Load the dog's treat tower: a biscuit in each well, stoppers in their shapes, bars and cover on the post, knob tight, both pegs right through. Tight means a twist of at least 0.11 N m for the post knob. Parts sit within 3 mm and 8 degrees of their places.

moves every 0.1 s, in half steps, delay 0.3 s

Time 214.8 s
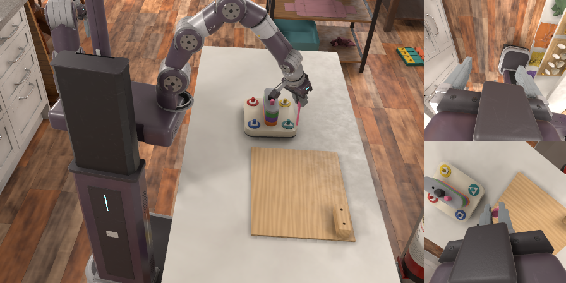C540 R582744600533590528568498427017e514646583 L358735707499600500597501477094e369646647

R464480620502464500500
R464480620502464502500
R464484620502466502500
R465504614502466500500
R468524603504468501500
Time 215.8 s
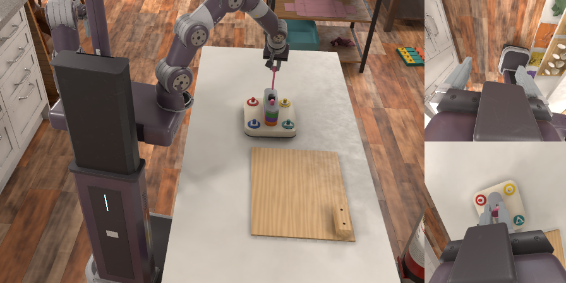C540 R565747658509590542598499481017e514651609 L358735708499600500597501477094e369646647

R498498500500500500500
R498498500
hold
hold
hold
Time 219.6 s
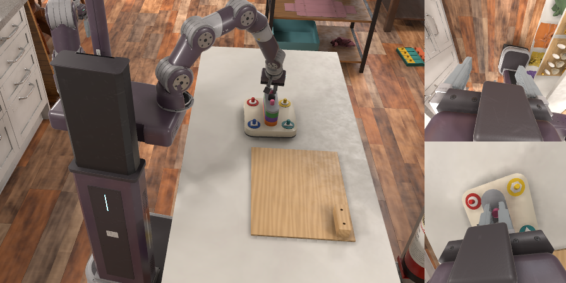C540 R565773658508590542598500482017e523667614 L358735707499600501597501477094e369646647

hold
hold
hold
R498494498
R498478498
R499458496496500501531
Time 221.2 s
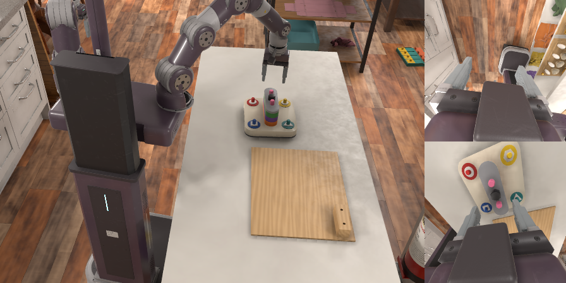C540 R564752647501600502598500481070e517655616 L358735707499600501597501477094e369646647

hold
hold
hold
hold
hold
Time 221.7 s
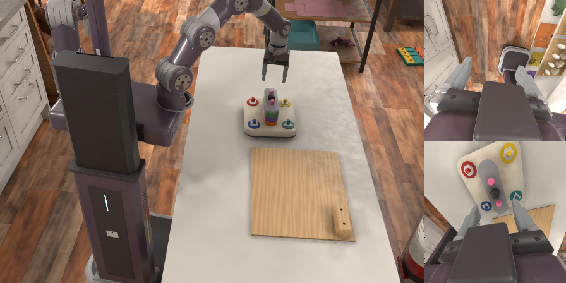C540 R564752647500600501598500481070e517655616 L358735707499600500597501477094e369646647

hold
hold
hold
hold
hold
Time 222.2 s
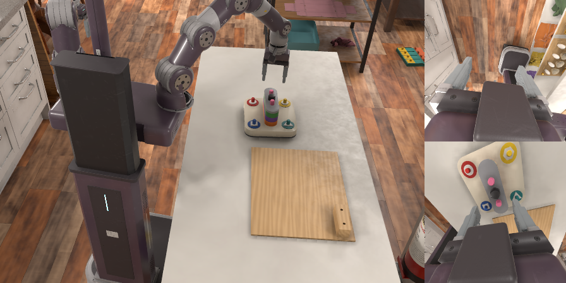C540 R564752647500600501598500482070e517655616 L358735707499600500597501477094e369646647

done
